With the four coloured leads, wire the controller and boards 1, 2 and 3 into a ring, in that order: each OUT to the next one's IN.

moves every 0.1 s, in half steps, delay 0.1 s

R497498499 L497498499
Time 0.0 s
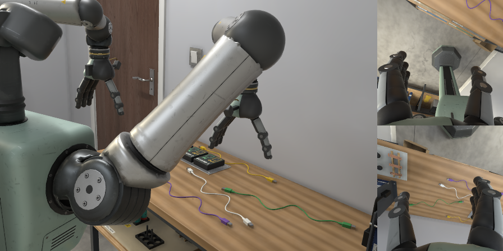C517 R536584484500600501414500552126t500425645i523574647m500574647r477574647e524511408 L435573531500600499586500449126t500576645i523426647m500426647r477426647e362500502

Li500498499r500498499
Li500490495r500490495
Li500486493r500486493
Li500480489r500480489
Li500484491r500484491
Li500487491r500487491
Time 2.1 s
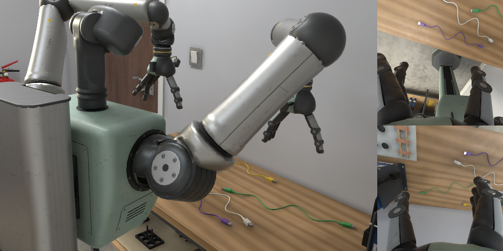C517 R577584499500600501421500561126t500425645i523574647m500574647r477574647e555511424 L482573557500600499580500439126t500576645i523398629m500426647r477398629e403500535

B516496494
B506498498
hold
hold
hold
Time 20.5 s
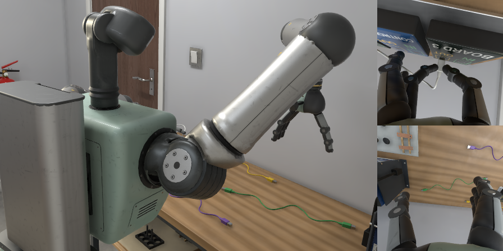C517 R582584500500600501422500562126t500425645i523574647m500574647r477574647e561511428 L483647678568560543438514577007t500514643i523423646m500489646r477423645e397581582

L499518498492504503500
L499508496
L500500494
L500498494499500503500
L500498494501500502500
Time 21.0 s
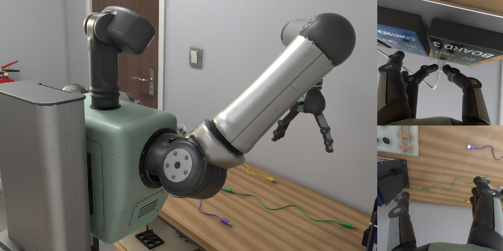C517 R582584501500600501422500562126t500425645i523574647m500574647r477574647e561511428 L483646678566563541438515577007t500514643i523423646m500489646r477423645e398580582

hold
hold
L500500496t500467480i500499499m500548460
Lt500475487i500493496m500539473r500493497
L500502496t500492497i500483490m500515492r500485491
Lt500505501i500481489m500495500r500477485
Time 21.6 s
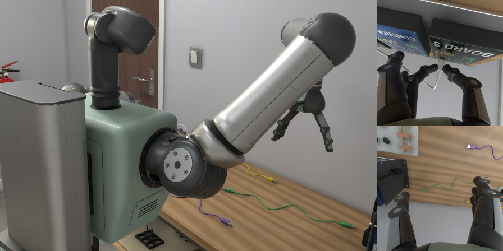C517 R582584501500600501422500562126t500425645i523574647m500574647r477574647e561511427 L483646678566563541438515577007t500514643i523422645m500489646r477422645e398579582

Lt500506502i500486491m500492501r500481487
Lt500507502i500488491m500491501r500487490
hold
L499494498500500500500t500502500m500498500
L500492500495500504500r500497497
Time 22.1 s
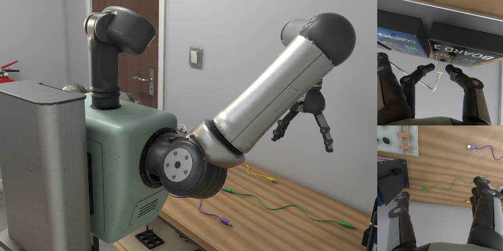C517 R582584501500600501422500562126t500425645i523574647m500574647r477574647e561511427 L483647678566564541438515577022t500521645i523399631m500480647r477399631e398580582

L502492499489502510500t500499500r500496496
L504492500485502516500m500501500r500496496
L504492500482502520500t500498500m500501500r500497497
L502496499484502519500t500495500m500505500
L502492499488502513500t500495500
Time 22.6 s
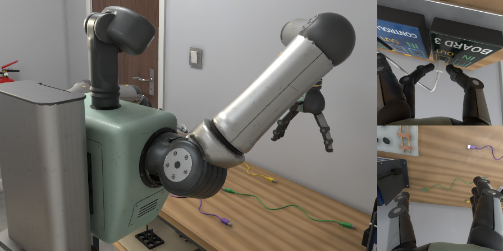C517 R582584501500600501422500562126t500425645i523574647m500574647r477574647e561511427 L483646678559574532437517576022t500521645i523398629m500481646r477401632e411576583

L501490497492502507500t500495500m500505500
L500492496497500503500t500495500m500505500
Lt500499500m500505500
Lt500499500m500501500
Lt500485493i500502501m500522489r500498498
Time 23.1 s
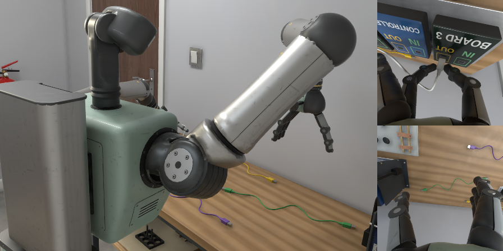C517 R582584501500600501422500562126t500425645i523574647m500574647r477574647e561511427 L484645678554580527437518576012t500516645i523398629m500486647r477401632e425576582

Lt500471484i500504504m500540473r500501501
Lt500463475i500506505m500549459r500504503
Li500506505r500505504
Li500506505r500506504
Lt500465477i500506505r500507505
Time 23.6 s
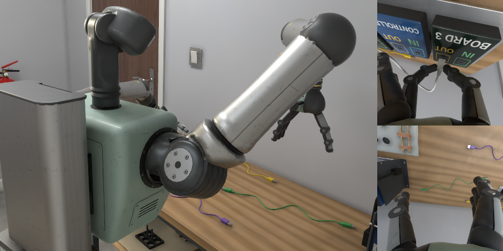C517 R582584501500600501422500562126t500425645i523574647m500574647r477574647e561511427 L484645678554580527437518576007t500514644i523403634m500488646r477405635e425576582

L500500494i500507505
L500508494r500506504
L498514494e514516497
L499518496497498503500i500503502r500502501e528520494
L499522498495498504500e539530490
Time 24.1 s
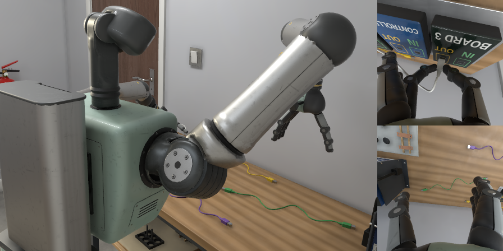C517 R582584500500600501422500562126t500425645i523574647m500574647r477574647e561511427 L484645678555579527437517576007t500513643i523411640m500488645r477413641e425577582

L497524499492500503500i500503502r500501500e537540491
L496526495496502500500i500501501r500502501e519532493
L495526493500504496500r500503502e489514500
L495528493504502494500i500499499r500504502e462498508
L498526490506498498500
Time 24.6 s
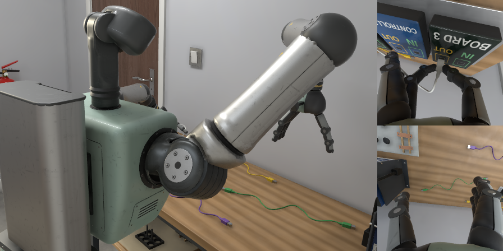C517 R582584500500600501422500562126t500425645i523574647m500574647r477574647e561511428 L484646679556579525438519576007t500512643i523413641m500487646r477415642e429581581

L500524489504496505500i500498499r500501500
L502524493498494507500r500501500
L500520496494496507500r500502501
L500514494492502503500
L498508494r500503501
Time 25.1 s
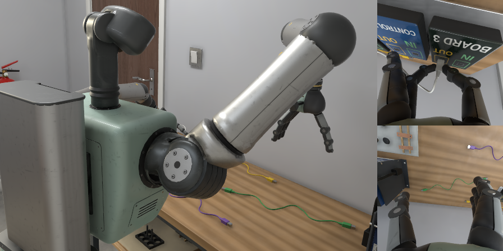C517 R582584500500600501422500562126t500425645i523574647m500574647r477574647e561511428 L484647679554579529436517575007t500512642i523413642m500487646r477419644e424578582

L499496492
L498492490501500502500
L498492490
hold
L499492492
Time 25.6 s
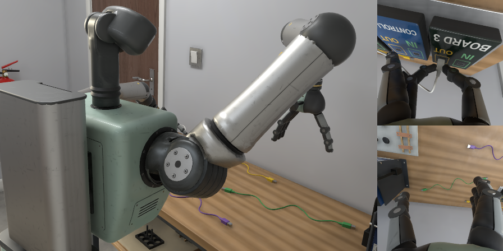C517 R582584501500600500422500562126t500425645i523574647m500574647r477574647e561511427 L484646679554580527437517576007t500512643i523413641m500487646r477422645e424576582

hold
hold
L500500494
L499506496
L497514497497496503500
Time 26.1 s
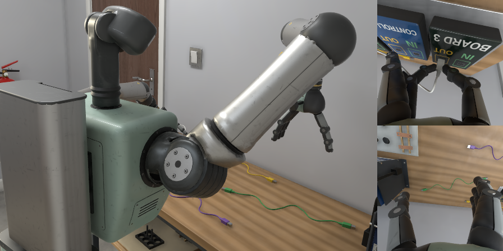C517 R582584501500600501422500562126t500425645i523574647m500574647r477574647e561511427 L484646679554580527437517576007t500512643i523413641m500487646r477422645e425577582

L498516501493496505500
L500516504494498502500
L497520499493502498500e499536496
L493522494499506492500e455492510
L493522492507506489500e433470516
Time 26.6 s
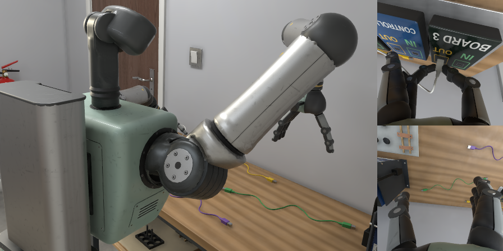C517 R582584500500600501422500562126t500425645i523574647m500574647r477574647e561511427 L484646679554581524437519575007t500511642i523413641m500486646r477422645e432584580

L497522491511498494500e435470514
L500522489508492504500
L501522491502492510500
L500520496493494509500
L499516496491500503500
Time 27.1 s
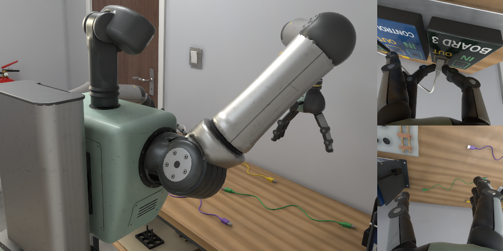C517 R582584500500600501422500562126t500425645i523574647m500574647r477574647e561511428 L484647679556577530437516576007t500511642i523413641m500486646r477422645e419575583

L498510494494504500500
L498500494
L497492492499500503500
L499490492
hold
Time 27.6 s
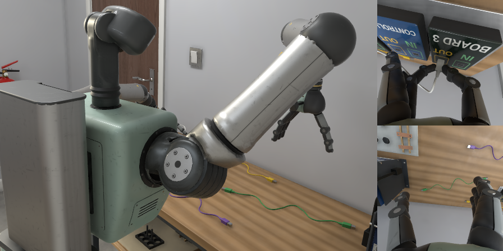C517 R582584501500600500422500562126t500425645i523574647m500574647r477574647e561511427 L484647679555579526437518576007t500511643i523413641m500486646r477422645e423575582

hold
Ri500502499r500502499 L497492492
Ri500510496r500510496
Ri500517491r500517491
Ri500516491r500516491
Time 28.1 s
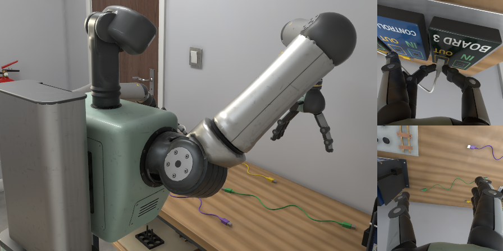C517 R582584501500600501422500562126t500425645i523579645m500574647r477579645e561511427 L484646679554580527437518576007t500512643i523413641m500487646r477422645e422575582

Ri500521486r500521486
hold
hold
hold
hold
L498492494t500470482i500497498m500547465r500498499
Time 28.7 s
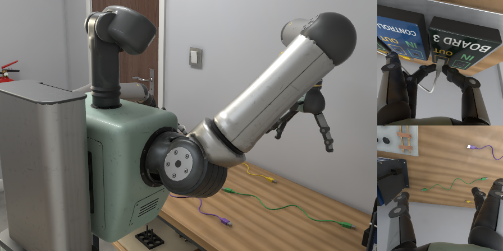C517 R582584501500600501422500562126t500424645i523602630m500574647r477602630e561511427 L484646679554580527437518576007t500512643i523413641m500487646r477422645e422575582

L498494494t500484492i500492494m500530483r500489494
Lt500502500i500487490m500504497r500482489
Lt500509502m500494501r500482489
L497496497t500510502i500490492m500493500r500486491
L495496498t500509502i500493494m500493501r500492494
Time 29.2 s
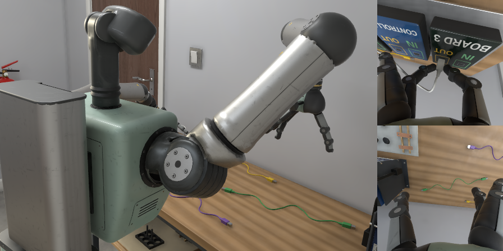C517 R582584501500600501422500562126t500424645i523602630m500574647r477602630e561511427 L484646679554580526437518576014t500516644i523403634m500484646r477405635e422575582

L495498498t500504501i500496496m500496500r500495495
Lt500501500i500497497m500499500
L496494495i500497497m500501500r500496496
L494486489t500499500i500497498r500496496
L484472487
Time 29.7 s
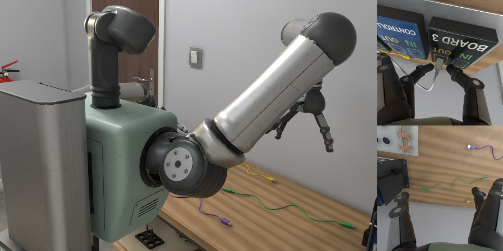C517 R582584501500600501422500562126t500424645i523602630m500574647r477602630e561511427 L483646679554580526437518576024t500522645i523401632m500480647r477402633e422575582

L475456484t500502500i500497497m500498500
L470438477t500503500m500497500
L473424467501502502500r500496496
L478414453501502504500e439448491
L480414441502504506500e438454487
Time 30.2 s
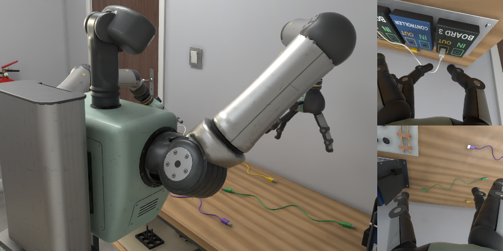C517 R582584501500600501422500562126t500424645i523602630m500574647r477602630e561511427 L476631674554580527437517576028t500524645i523398629m500478647r477402633e407562582

L480420429501506508500
L478428418500506511500r500496496
L473436403500506513500
L471440393500508513500
L470446390500508513500
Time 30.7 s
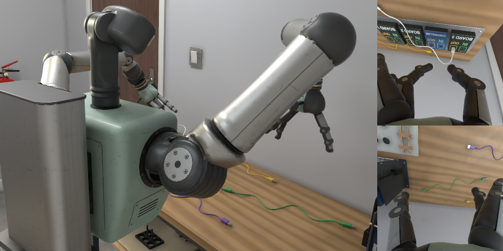C517 R582584501500600501422500562126t500424645i523602630m500574647r477602630e561511427 L470611652548584526440510579029t500524645i523397629m500477647r477402633e387550576

L471454391500508513500r500496496e449478472
L471460393500506513500e456482474
L471462393499506513500e461488476
L471468398498506511500e468490478
L474472401499506509500e470488477
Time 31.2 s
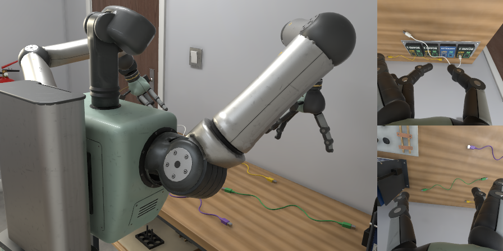C517 R582584501500600501422500562126t500424645i523602630m500574647r477602630e561511427 L461599624540588524444502583029t500524645i523397629m500477647r477403634e371546568

L477476415498506507500r500496496
L481482430498504507500
L488490455
L495494476
hold
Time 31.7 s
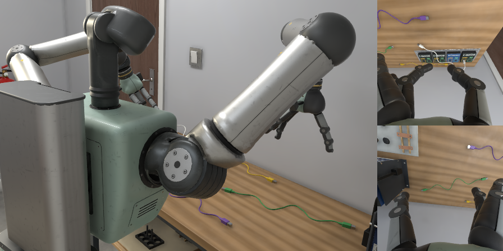C517 R582584501500600501422500562126t500424645i523602630m500574647r477602630e561511428 L456595606536590523447499585029t500524645i523397629m500477647r477403634e363545563

Lr500496497
hold
hold
Lr500496496 B501503501
B503510504
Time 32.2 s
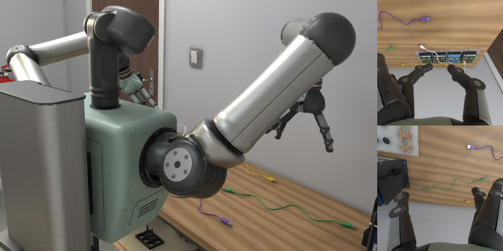C517 R582584501500600501422500562126t500424645i523602630m500574647r477602630e561511427 L456594605536590523447500585029t500524645i523397629m500477647r477401632e363545563

Lr500496497 B507521509
B510532513
B513543517
B515551521
B517557524
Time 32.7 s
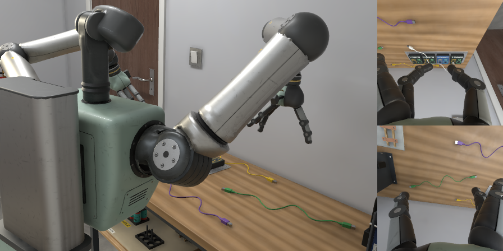C517 R570584520500600501419500558126t500424645i523602630m500574647r477602630e554511443 L440594619535591524443500582029t500524645i523397629m500477647r477397629e351545571

B518560525
B518561525
B519562526
L499498496 B518560525
B517555523
